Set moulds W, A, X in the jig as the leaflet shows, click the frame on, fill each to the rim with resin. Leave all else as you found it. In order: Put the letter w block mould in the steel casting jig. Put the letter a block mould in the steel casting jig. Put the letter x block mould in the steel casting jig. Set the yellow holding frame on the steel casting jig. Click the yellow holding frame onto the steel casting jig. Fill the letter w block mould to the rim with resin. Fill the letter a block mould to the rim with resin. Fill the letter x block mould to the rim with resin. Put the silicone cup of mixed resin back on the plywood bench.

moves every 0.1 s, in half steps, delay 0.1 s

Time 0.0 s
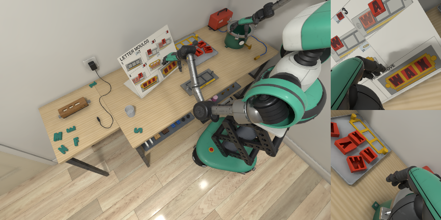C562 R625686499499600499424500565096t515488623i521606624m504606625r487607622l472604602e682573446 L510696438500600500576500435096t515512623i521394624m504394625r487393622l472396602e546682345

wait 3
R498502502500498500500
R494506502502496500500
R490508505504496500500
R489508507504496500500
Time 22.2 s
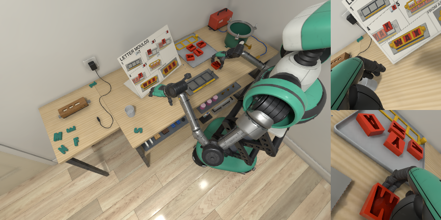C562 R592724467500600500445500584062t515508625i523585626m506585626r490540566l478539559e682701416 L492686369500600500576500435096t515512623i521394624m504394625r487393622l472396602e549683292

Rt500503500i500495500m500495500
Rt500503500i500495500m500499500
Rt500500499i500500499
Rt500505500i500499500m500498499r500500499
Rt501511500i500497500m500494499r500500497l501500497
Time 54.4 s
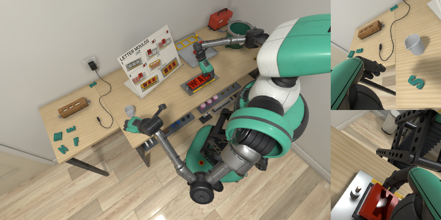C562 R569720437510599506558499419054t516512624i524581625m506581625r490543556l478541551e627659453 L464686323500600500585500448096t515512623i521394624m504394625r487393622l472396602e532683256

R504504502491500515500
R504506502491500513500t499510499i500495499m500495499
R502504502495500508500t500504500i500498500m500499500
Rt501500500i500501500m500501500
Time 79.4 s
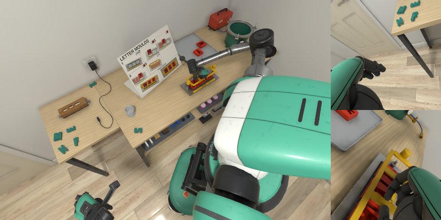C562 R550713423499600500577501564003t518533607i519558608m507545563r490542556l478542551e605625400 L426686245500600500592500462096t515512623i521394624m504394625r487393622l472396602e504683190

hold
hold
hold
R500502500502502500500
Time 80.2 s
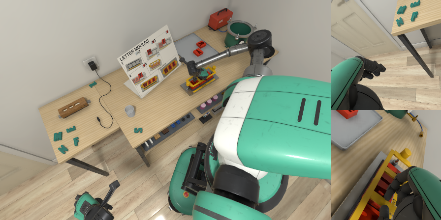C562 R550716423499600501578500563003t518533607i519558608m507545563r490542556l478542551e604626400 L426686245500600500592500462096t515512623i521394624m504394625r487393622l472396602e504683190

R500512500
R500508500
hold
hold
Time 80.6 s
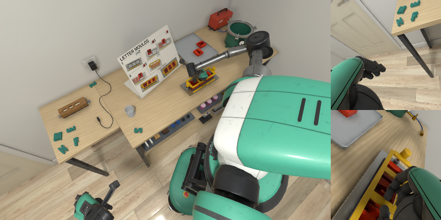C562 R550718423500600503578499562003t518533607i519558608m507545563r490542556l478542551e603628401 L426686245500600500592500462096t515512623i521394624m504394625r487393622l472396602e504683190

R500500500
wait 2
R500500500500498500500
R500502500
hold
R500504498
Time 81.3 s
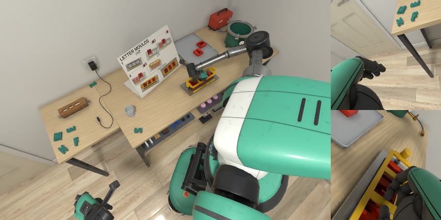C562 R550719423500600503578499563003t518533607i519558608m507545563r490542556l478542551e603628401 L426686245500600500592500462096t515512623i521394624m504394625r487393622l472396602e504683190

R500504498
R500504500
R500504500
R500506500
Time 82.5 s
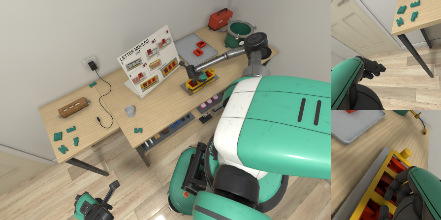C562 R550722423499600502578499563003t518533607i519558608m507545563r490542556l478542551e603630401 L426686245500600500592500462096t515512623i521394624m504394625r487393622l472396602e504683190

hold
Rt501512494i502489494
R500500500t500501500i500499500
Rt500499500i500501500
Rt500498500i500502500
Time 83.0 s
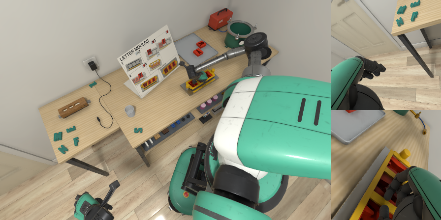C562 R550722423499600503578499563003t518533607i519558609m507545563r490542556l478542551e603630401 L426686245500600500592500462096t515512623i521394624m504394625r487393622l472396602e504683190

Rt500497500i500503500
Rt500496501i499503500
Rt500496500i499506500m500499504r500500503l501498502
Rt500498499i499505499m500499506r500499504l501497503
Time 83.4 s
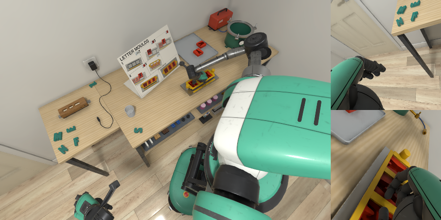C562 R550722423500600503578499563008t518529608i518561609m507545563r490542556l478542551e603630401 L426686245500600500592500462096t515512623i521394624m504394625r487393622l472396602e504683190

Rt500500499r501497504l500498505
Rm500500506r500499505
R500496500m500500506l500500502
R500494500498498500500r500500504l501500502
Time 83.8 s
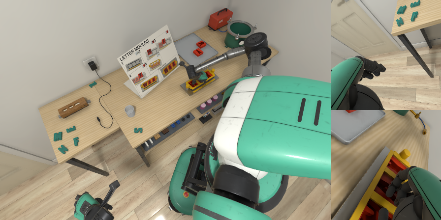C562 R550722423500600503578499563011t518529607i518565608m507544570r490540562l478539556e603630401 L426686245500600500592500462096t515512623i521394624m504394625r487393622l472396602e504683190

R500492500496498500500r500500502
R498492500r500500502l501500502
R498494500498500500500r500500502l500500502
Rm500500501
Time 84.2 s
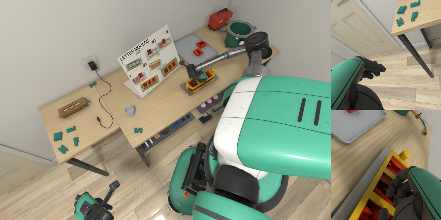C562 R550721423499600501577500563011t518529607i518566608m507544574r490540565l479539558e603629401 L426686245500600500592500462096t515512623i521394624m504394625r487393622l472396602e504683190

Ri500499500
Rt500503500i500497500
Rt500505500i500495500
Ri501495500
Ri501495500
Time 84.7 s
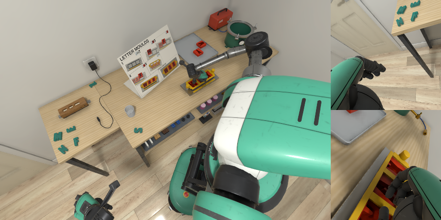C562 R550721423499600500577500563006t518532607i518562608m507544574r490540566l478539559e603629401 L426686245500600500592500462096t515512623i521394624m504394625r487393622l472396602e504683190

Ri501495500
Rt500501500i500495500
Rt500502500i500495500
Rt500503500i500495500
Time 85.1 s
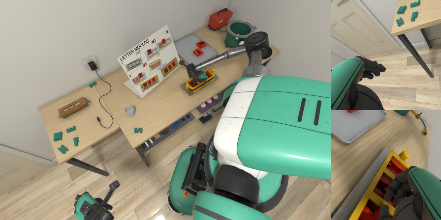C562 R550721423499600500577500563001t518534607i519556608m507544574r490540566l478539559e603629401 L426686245500600500592500462096t515512623i521394624m504394625r487393622l472396602e504683190

Rt500503500i501495500
Rt500504500
hold
Rt500504499
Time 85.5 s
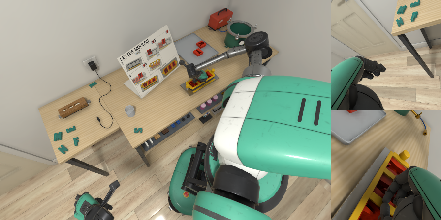C562 R550721423499600500577500563000t518538607i519551608m507544574r490540566l478539559e603629401 L426686245500600500592500462096t515512623i521394624m504394625r487393622l472396602e504683190

Rt500505499
Rt500503498i500497498m500500499
Rm500500497r500500497l501501498
hold
R500502500m500500497r500500497l501500497
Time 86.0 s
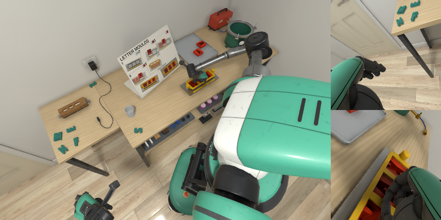C562 R550721423499600500577500563000t517540606i519551608m507544573r490540565l479539558e603629401 L426686245500600500592500462096t515512623i521394624m504394625r487393622l472396602e504683190

R500506500m500500497r500500497l500500498
R500512500m500500497r500501498
R500514500r500501498l500501499
R500518500t501506497i501495497
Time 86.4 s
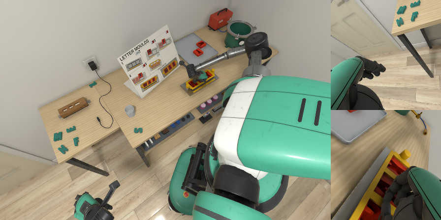C562 R550722423499600501577500563000t517539606i519550607m507544569r490541562l479540556e603630401 L426686245500600500592500462096t515512623i521394624m504394625r487393622l472396602e504683190

R500520500t502514493i502489493
R500522500t503520487i504483488m500500498r500501498l500500498
R500522500t503520487i504482488m500500497r500500497
R500522500l500501498
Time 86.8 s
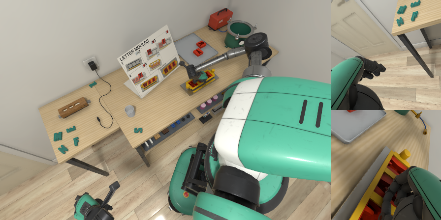C562 R550722423499600502578499563000t517540605i520550606m507544568r490541560l479540554e602630401 L426686244500600500592500462096t515512623i521394624m504394625r487393622l472396602e504683190

Rm500500497r500501497l500501498
hold
Rm500501498l500501498
Rm500501498r499501499
R500502504498500500500t503519488i504483488
R498492502496498498500t502512493i502491493m500500502r500500501l501499501
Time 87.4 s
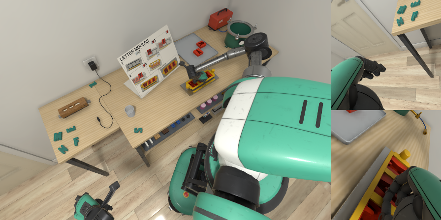C562 R550722423499600502578499563000t517540605i520550606m507545564r490542557l478542551e602630401 L426687244500600500592500462096t515512623i521394624m504394625r487393622l472396602e504683190

R498478500t500498499i499507499m500497504r500497504l501499503
R500456498t500486502i498518501m499500507r500498508l501498507
R502440496t499484502i497518502m499500505
R500446498t500486503i498513502m500500504r500500505
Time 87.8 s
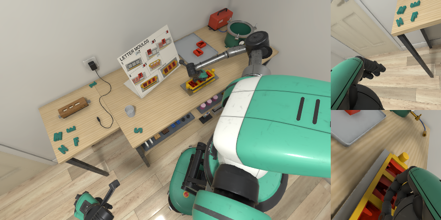C562 R550718423500600500577500564000t517538605i519556606m507543567r490540560l479541554e604628401 L426686245500600500592500462096t515512623i521394624m504394625r487393622l472396602e503683190

R500464500t500494500m500500505l500499503
R500484502498500500500r500500502l500500501
Rr500500501l500500501
Rm500500501
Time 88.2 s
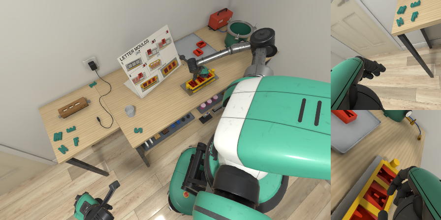C562 R550710423500600500577500564016t517525607i517569608m506544573r490540565l479539559e606623399 L426686245500600500592500462096t515512623i521394624m504394625r487393622l472396602e503683190

hold
R500500498
Rt500499501i500501502m500500501
Rt500494509i500509511m499501512
Rt500481516i501522517m499513533
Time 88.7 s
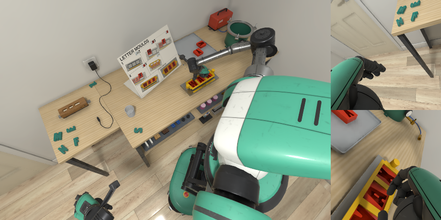C562 R550710423500600500577500564017t517524607i517570609m506544575r490540566l479540559e606623399 L426686245500600500592500462096t515512623i521394624m504394625r487393622l472396602e503683190

Rt500471516i504531514m499541547
Rt501471508i505523506m501554539
Rt498481501m501548519
Rt498491498i504504498m501529502
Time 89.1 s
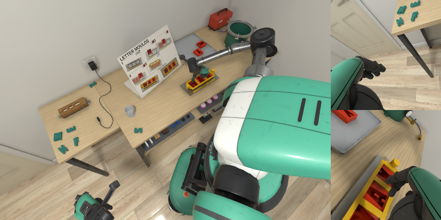C562 R550710423500600500577500564086t518494624i521602625m505587626r490540566l479540559e606623399 L426686245500600500592500462096t515512623i521394624m504394625r487393622l472396602e503683190

hold
Rm500505499
hold
hold
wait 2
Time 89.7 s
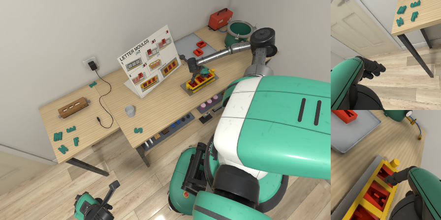C562 R550710423500600500577500564096t516488623i523601626m506606625r490540566l479540559e606623399 L426686245500600500592500462096t515512623i521394624m504394625r487393622l472396602e504683190

R477498490502486504500t499510502i500497500m500494500
R450496480505468508500i500492500m500489500
R419496465509448511500t500509501i500492499m500488500
R398496454509434513500t500505500m500490500
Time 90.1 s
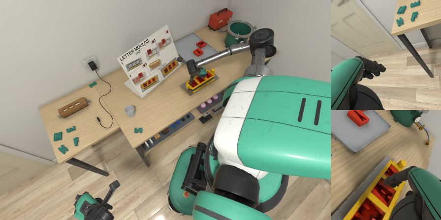C562 R544710421496600502567501574085t515496625i523595627m506598625r490540566l479540559e605624400 L426686245500600500592500462096t515512623i521394624m504394625r487393622l472396602e504683190

R385496449509426517500t500504500i500501499m500495500
R381494450508424519500t500505500i500499500m500497500
R384494452504424522500t500510501i500494501m500496500r500500499
R384494452500424522500t500501500i500498500m500499500r500499500
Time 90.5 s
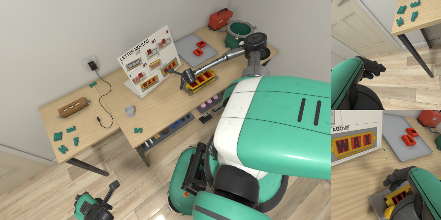C562 R520708410483599503522501597075t515502625i523592626m506591625r490540566l479540559e601630401 L426686245500600500592500462096t515512623i521394624m504394625r487393622l472396602e503683190

R384494454500424522500t500507500i500497500m500496500r500500499
R382496454498424520500t500497499i500502499m500501500r500500501
R382496456494424521500
R380494456490424519500
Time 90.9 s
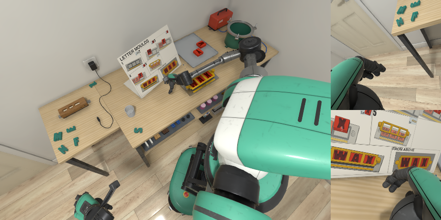C562 R496707400472595489470502595068t515506624i523589625m506589625r490540566l479540559e598636402 L426686245500600500592500462096t515512623i521394624m504394625r487393622l472396602e503683190

R380494456488424519500
R380494458488424519500
R384496460485426517500e430550500
R386496461485430515500e409544498
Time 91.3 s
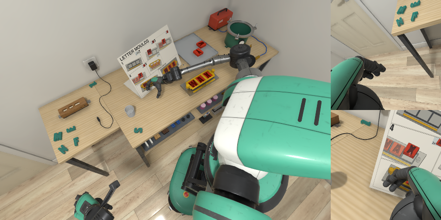C562 R473706390473590466426502567072t515503624i523591625m506590625r490540566l479540559e590646403 L426686245500600500592500462096t515512623i521394624m504394625r487393622l472396602e503683190

R387494463483432511500e391546489
R387494463483434509500e373554473
R395496465483438507500
R409504466485446507500
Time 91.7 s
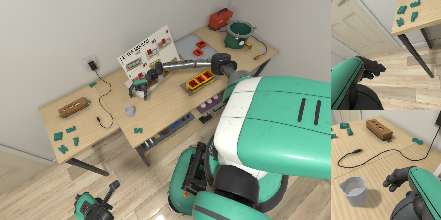C562 R451705381488584447403502525072t515503624i523591625m506590625r490540566l479540559e568656400 L426686245500600500592500462096t515512623i521394624m504394625r487393622l472396602e503683190

R436514473488462505500
R467522485494480504500
R490520495498494502500
R500514500
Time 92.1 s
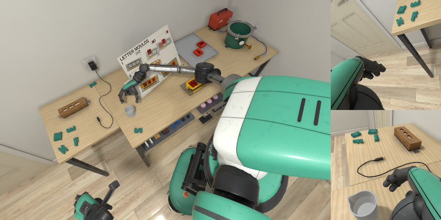C562 R440708377499580440400500502072t515503624i523591625m506590625r490540566l479540559e547662391 L426687245500600500592500462096t515512623i521394624m504394625r487393622l472396602e504683190

hold
hold
hold
R497508486500496500500
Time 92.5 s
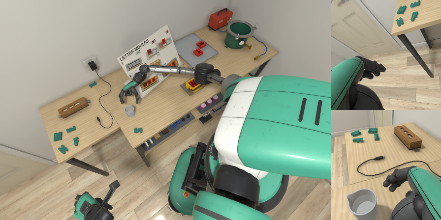C562 R440709377499580440400500502072t515503624i523591625m506590625r490540566l479540559e546663390 L426686245500600500592500462096t515512623i521394624m504394625r487393622l472396602e504683190

R496518474502494500500
R497530464
R499536464500498500500
R499538466500498500500
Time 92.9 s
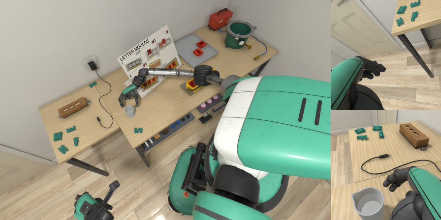C562 R439712373501580440400500499072t515503624i523591625m506590625r490540566l479540559e545664388 L426686245500600500592500462096t515512623i521394624m504394625r487393622l472396602e504683190

R500534472
R500524480
R501518486
R501510494
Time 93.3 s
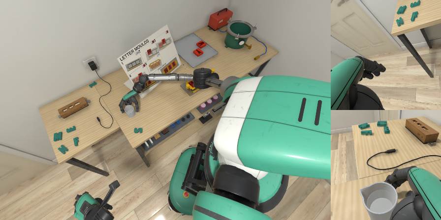C562 R439720366501580440400500498072t515503624i523591625m506590625r490540566l479540559e545668386 L426686245500600500592500462096t515512623i521394624m504394625r487393622l472396602e504683190

R500504498
hold
Rt500505500i500496500m500497500
Rt500510500i500490500m500492500
Rt500513500i500486500m500488500
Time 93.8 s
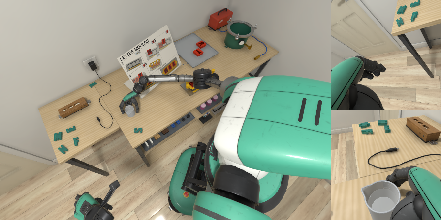C562 R439721366501580440400500498071t515504624i523590625m506590625r490540566l479540559e545668386 L426686245500600500592500462096t515512623i521394624m504394625r487393622l472396602e504683190

Rt500512500i500487500m500488500
Rt500506500i500494500
Rt500502500i500501500m500501500r500500499
Rt501507499i500499500m500500499r500500497l500500498
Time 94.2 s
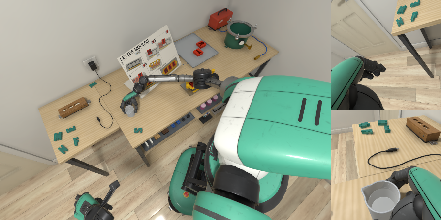C562 R439721366501580440400500498047t515515624i524577625m506577626r490540566l479540559e545668386 L426686245500600500592500462096t515512623i521394624m504394625r487393622l472396602e504683190

Rt501510499i500497500m500499499l501500497
Rm500497499r500500497
Rt500510499i499492499m500493499r500500497l501501498
Rr500500497l500500498
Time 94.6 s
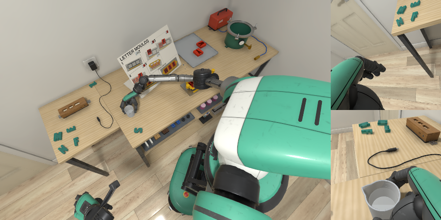C562 R439721366501580440400500498045t515518624i524578625m506579625r490540563l479540557e545668386 L426686245500600500592500462096t515512623i521394624m504394625r487393622l472396602e504683190

Rt500510499i499492499m500493499r500500497l500500498
Rr500500497l500500498
Rl500501498
R500488500t501511498m500496499r500501497l500501498
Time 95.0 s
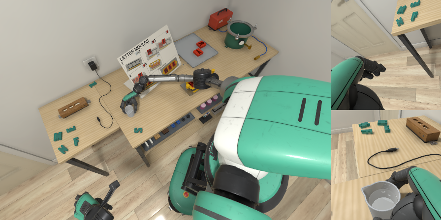C562 R439721366501580440400500498042t515518624i523575625m506576625r490540560l479540554e545668386 L426686245500600500592500462096t515512623i521394624m504394625r487393622l472396602e504683190

R502468500
R513448509t501511498i500494499m500495499l500501498
R536436521e544472540
R561446537500498500500r500501499
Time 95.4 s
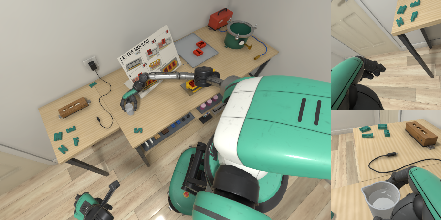C562 R441714367501580440400500498040t515519624i523575625m506575625r490541557l478541552e547667388 L426687245500600500592500462096t515512623i521394624m504394625r487393622l472396602e504683190

R580468545
R591488551
R593496552500498500500r499502499
R591498553500496500500
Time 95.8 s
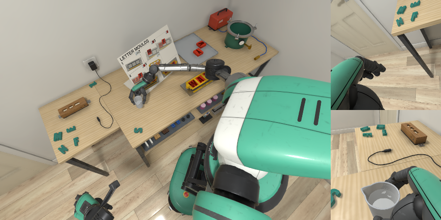C562 R457708376501581441400500498039t515520624i524574625m506575625r490542556l478542551e561662396 L426686245500600500592500462096t515512623i521394624m504394625r487393622l472396602e504683190

R591498553
R591498553500496498500
R591498553500494500500
R591498553502492500500
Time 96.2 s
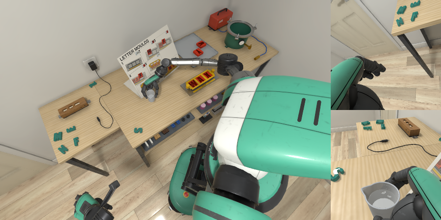C562 R475708387503581442400500496039t515520624i523574625m506575625r490543556l478542551e577657400 L426686245500600500592500462096t515512623i521394624m504394625r487393622l472396602e504683190

R589496555504488500500t501510498i500494499m500495499e551454510
R589492555506484501500e543454508
R587490557506482501500
R587492555508480501500
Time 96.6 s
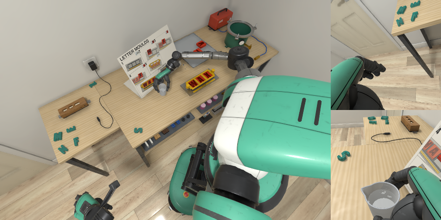C562 R493707398506583445401499487039t515520624i524573625m506574625r490543556l478542551e589649402 L426686245500600500592500462096t515512623i521394624m504394625r487393622l472396602e504683190

R585490557508478501500
R587490555508476501500
R587490555508476501500
R587490555508478501500
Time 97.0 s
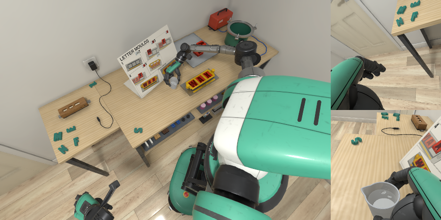C562 R510706410513587451404499472038t515520624i524573625m506574625r490543556l478542551e595642403 L426686245500600500592500462096t515512623i521394624m504394625r487393622l472396602e504683190

R587490555508478501500
R587494555512478503500
R587496555514478505500
R574504546521480506500
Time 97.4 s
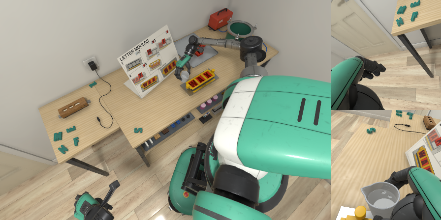C562 R528705422517590461409499458038t515520624i524573625m506574625r490543556l478542551e599635402 L426686245500600500592500462096t515512623i521394624m504394625r487393622l472396602e504683190

R551514532527486510500
R527520516527492512500
R511516507521498510500
R504510502513500507500
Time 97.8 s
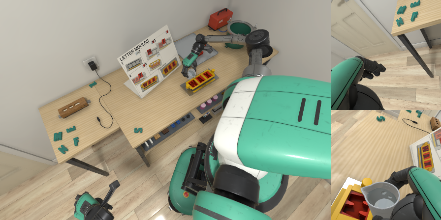C562 R537708428513597478413500451038t515520624i524573625m506574625r490543556l478542551e602626401 L426686245500600500592500462096t515512623i521394624m504394625r487393622l472396602e504683190

R500504500
hold
hold
hold
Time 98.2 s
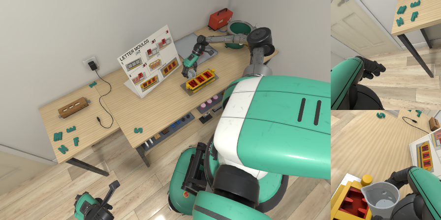C562 R537709428511598481413500451038t515520624i524573625m506574625r490543556l478542551e603624401 L426686245500600500592500462096t515512623i521394624m504394625r487393622l472396602e503683190

hold
hold
hold
hold
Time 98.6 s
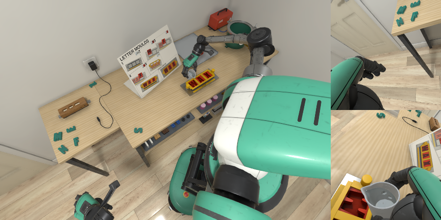C562 R537709428511598481413500451038t515520624i524573625m506574625r490543556l478542551e603624401 L426686245500600500592500462096t515512623i521394624m504394625r487393622l472396602e503683190

hold
hold
hold
hold
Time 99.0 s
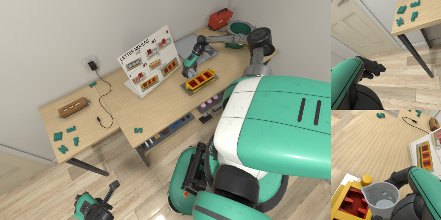C562 R537709428511598481413500451038t515520624i524573625m506574625r490543556l478542551e603624401 L426686245500600500592500462096t515512623i521394624m504394625r487393622l472396602e503683190

hold
hold
hold
hold
